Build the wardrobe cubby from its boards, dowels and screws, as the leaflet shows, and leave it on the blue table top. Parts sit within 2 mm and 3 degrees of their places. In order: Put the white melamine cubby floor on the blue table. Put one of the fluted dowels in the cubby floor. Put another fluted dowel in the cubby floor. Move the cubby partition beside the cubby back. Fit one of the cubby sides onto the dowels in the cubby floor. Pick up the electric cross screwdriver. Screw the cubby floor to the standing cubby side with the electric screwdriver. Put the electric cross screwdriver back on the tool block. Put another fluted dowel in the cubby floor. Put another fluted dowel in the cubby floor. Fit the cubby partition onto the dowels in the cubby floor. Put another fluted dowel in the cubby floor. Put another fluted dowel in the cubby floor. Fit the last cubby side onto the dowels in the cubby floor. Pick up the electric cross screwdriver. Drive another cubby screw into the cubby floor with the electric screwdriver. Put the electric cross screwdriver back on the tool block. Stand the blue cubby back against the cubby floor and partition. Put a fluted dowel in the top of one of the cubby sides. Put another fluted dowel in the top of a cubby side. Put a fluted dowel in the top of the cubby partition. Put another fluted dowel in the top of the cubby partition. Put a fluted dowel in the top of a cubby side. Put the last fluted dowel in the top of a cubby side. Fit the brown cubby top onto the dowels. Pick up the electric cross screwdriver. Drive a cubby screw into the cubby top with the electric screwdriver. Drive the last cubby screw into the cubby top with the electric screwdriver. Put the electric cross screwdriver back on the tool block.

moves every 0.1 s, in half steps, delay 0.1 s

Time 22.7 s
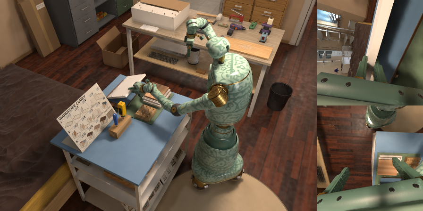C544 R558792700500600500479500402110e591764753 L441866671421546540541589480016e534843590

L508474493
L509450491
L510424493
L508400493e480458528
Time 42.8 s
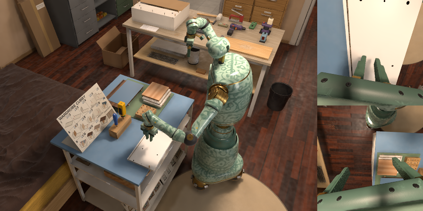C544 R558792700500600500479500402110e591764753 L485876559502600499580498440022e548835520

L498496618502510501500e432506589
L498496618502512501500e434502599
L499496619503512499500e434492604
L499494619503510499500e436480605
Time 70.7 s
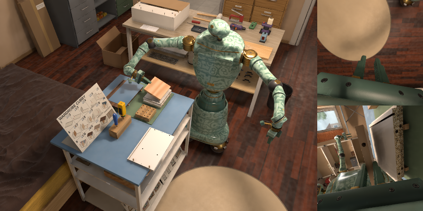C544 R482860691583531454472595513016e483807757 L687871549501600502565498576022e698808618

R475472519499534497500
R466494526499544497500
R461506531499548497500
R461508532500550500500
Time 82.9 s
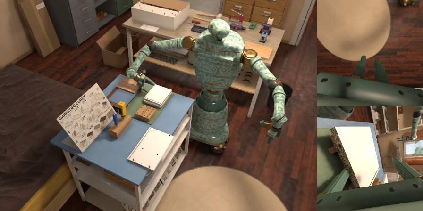C544 R486870686581539456534408481110e485815758 L687871549501600502565498576022e698808618

R499494502
hold
R502498501500500500460
R502498501500500500460
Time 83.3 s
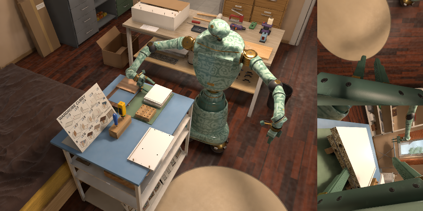C544 R486868686583534455530406484110e485816757 L687871549501600502565498576022e698808618

R500498500500500500460
R499498502500500500460
R499498502500500500460
R502500501500500500470
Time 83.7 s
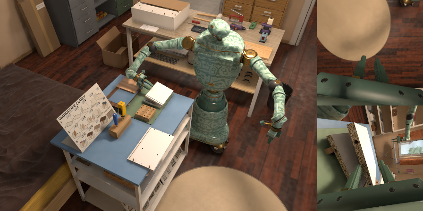C544 R486868686583534455530406484030e485816757 L687871549501600502565498576022e698808618

hold
hold
R499498502
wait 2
R499498502502500501510
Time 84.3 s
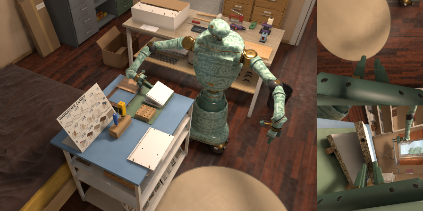C544 R486868686583534455530406484016e485816757 L687871549501600502565498576022e698808618

R499498502502500501507
hold
hold
R503500499
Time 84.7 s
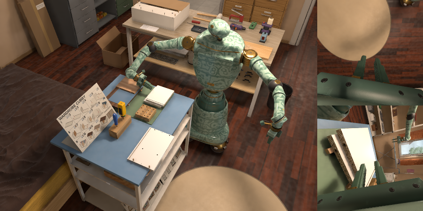C544 R486868686582534455530406483023e485816757 L687871549501600502565498576022e698808618

R508502497
R511502496
R509502495
R505502498
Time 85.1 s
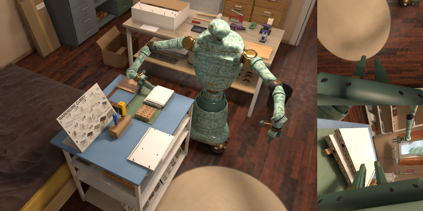C544 R487869685583534455530406483023e485816758 L687871549501600502565498576022e698808618

R504502500
R502500501
hold
R500498500500500500477
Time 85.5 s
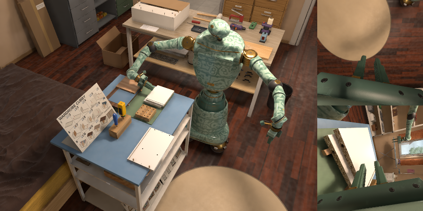C544 R488869685583534455530406483023e485816758 L687871549501600502565498576022e698808618

hold
hold
hold
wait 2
R481482511 L458480520495510506500
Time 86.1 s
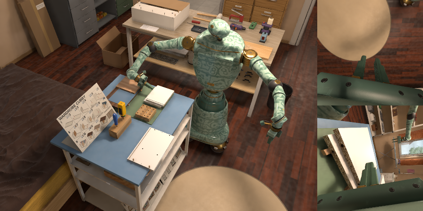C544 R488869685583534455530406483000e485816758 L687871549501600502565498576022e698808618

R461464522 L412464541490518513500
R455458525 L390468555488522516500
R459460523 L377480559487526518540
R458460520 L373488560487528518540
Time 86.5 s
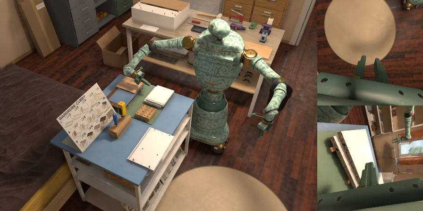C544 R480862690582534455530406483000e485814758 L668865558492600494575510566023e707806623

R459462521 L373490560489526519540
R476476513 L372488561488526521540
L374486562488528521533e486502491
L374486562489528519500e477504487
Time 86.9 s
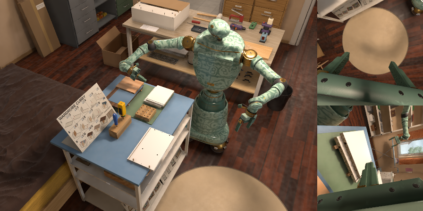C544 R473855693582535455530406484000e484812757 L640863571477596488584526548110e709808624

L373486564491526520500
L374488567492526523500
L378490571492528523500
L386494583493528523500
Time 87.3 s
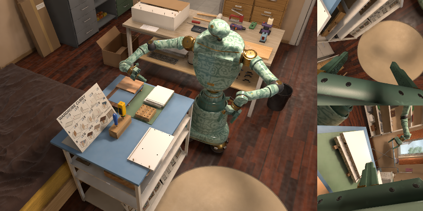C544 R474855693583534455530406484000e484813757 L609861588458590488586544525110e700812620

L394498594495528524500
L401500602498528523500
L404502605498526523500
L405504608498526523500
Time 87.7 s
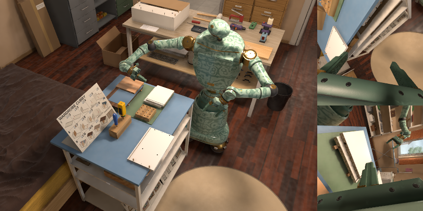C544 R474855693583534455530406484000e484813757 L590861606443582495582557509110e693817618

L407504609500528524500
L407502609502528523500
L408502607502526523500
L407502609505526522500
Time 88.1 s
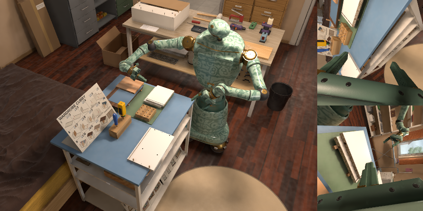C544 R474855693583534455530406484000e484813757 L566862633429570510569572492110e677829619

L409502610505526522500
L410502608505526522500e418542524
L410502608505526522500e416538529
L412504609505526522500
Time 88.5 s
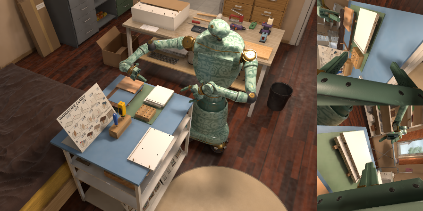C544 R474855693583534455530406483000e484813757 L549862654423558526556581484110e663836622

L415506606505526522500
L429522586505522518500
L450538560505514513500
L474528532503506508500
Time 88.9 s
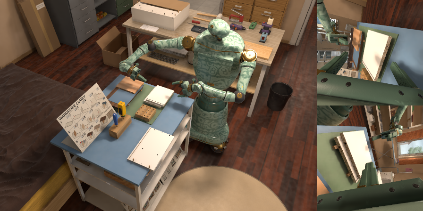C544 R474855693583534455530406484000e484812757 L532866675421546542541589479110e645844631

hold
hold
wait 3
L500498500
L499496502
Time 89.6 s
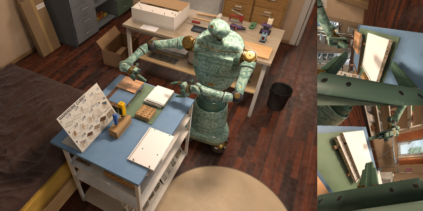C544 R474855693583534455530406484000e484813757 L530868677421544543539590480110e643846635

hold
hold
hold
L516502518500498500500
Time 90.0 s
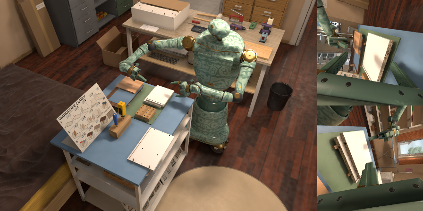C544 R474855693583534455530406484000e484813757 L530868678421544543539590480110e642846635

L527504532503496499500
L520500523
L507500508
hold
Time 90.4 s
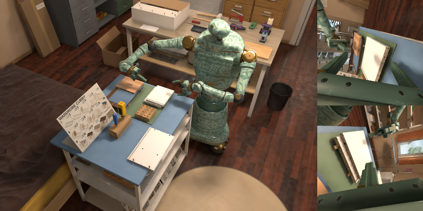C544 R474855693583534455530406484000e484813757 L534868682420544542539590481110e645850636

hold
L494498493
L488498483497498501500
L491498487
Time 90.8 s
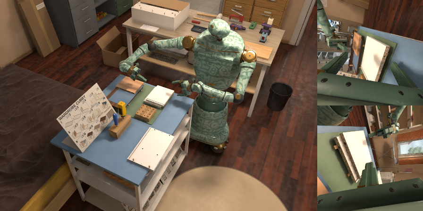C544 R474855693583534455530406484000e484813757 L532869680420544541539590481110e644849636

hold
hold
hold
L490506507
L479514512
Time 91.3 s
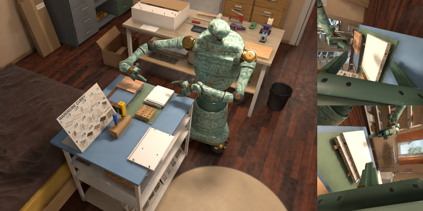C544 R474855693583534455530406484000e484813757 L532868680420544541539590481110e644849636

L475516515
L476516513
L477516511
L476516513
